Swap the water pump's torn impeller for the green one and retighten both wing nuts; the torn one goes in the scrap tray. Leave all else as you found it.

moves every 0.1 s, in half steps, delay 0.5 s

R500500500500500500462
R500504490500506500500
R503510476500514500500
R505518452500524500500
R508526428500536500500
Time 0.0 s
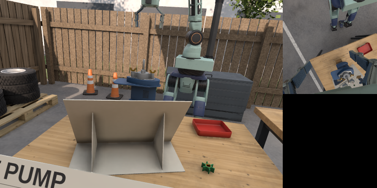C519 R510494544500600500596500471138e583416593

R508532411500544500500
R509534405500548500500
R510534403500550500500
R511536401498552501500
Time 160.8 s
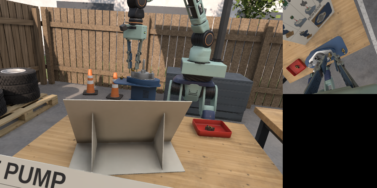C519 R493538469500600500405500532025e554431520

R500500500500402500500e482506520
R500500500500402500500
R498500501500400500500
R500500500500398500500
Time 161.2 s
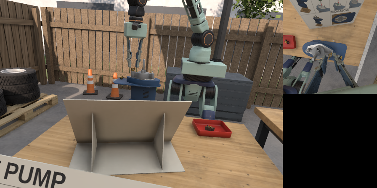C519 R493537469500600500407500463025e552431524

R500502500500402500500e479508519
R500500500500402500500
R500500500500400500500
R502500499500400500500
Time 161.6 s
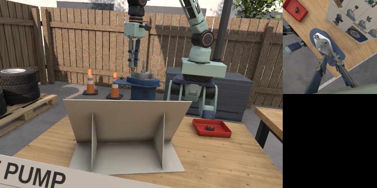C519 R493537469499600500466500406025e548433529

R500504500502410499500e477514519
R500510500502420499500
R497522500500442500500
R502528499500462500500
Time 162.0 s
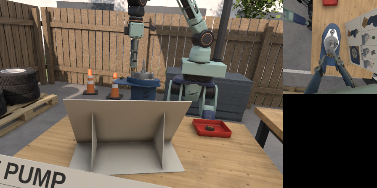C519 R493537469499600500539500408025e544434533

R500520500500484500500
hold
hold
R500500500500500500500
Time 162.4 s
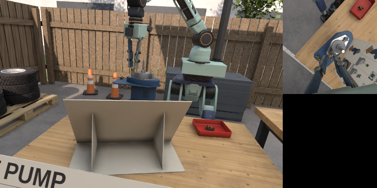C519 R493539469500600500581500441025e540436536

hold
R500500500500500500475
hold
hold
hold
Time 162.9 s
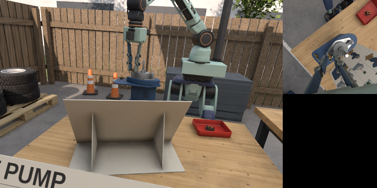C519 R493542469500600500587500451025e538438536

hold
hold
R500500500500508500500
R500500500500546500500
R500500500500588500500e517490486
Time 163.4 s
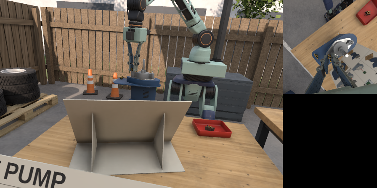C519 R493542469500600500587500451012e538438536

R500500500500608500500
R500500500500612500500
R500500500500614500500
R500500500500614500500e519490482
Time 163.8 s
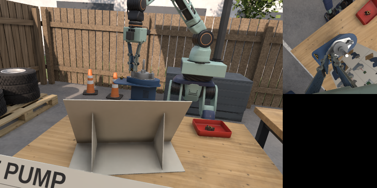C519 R493542469500600500586500449012e538438536

R501500502500612500500
R501500502500610500500
R500500503500598500500
R500500503500582500500
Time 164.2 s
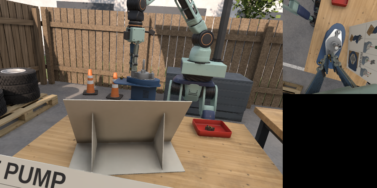C519 R493542469500600500519500402011e544435530

R500500503503566500500e507498490
R500500503503554500500
R500500503502542499500
R500500503502534499500
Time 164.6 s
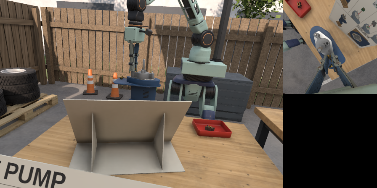C519 R493542469500600499450499414012e547433527

R500500503502520499500
hold
hold
R500500503500504500513
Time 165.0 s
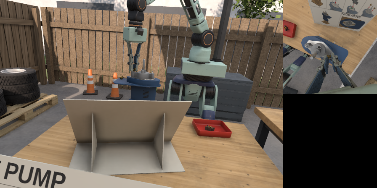C519 R493542469500600499413499451012e549433524

hold
hold
hold
R502498499
